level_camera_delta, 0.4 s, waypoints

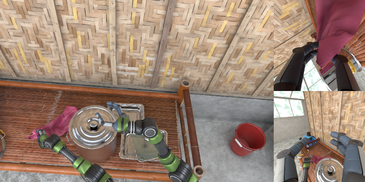R -84 1009 628, -78 -4 62, 62 0 78, 60, tips 0 -39 145, 12 38 147, -12 38 146. L -570 1580 775, -58 35 73, -26 77 -58, 0, tips 0 8 145, 12 -5 147, -12 -4 147. Camera 1783, 6 80 60, 100 -7 0

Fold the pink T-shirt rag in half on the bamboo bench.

R500500500500500500501t500500500i500500500m500500500 L484563454504479486500t500470481i500525486m500523487
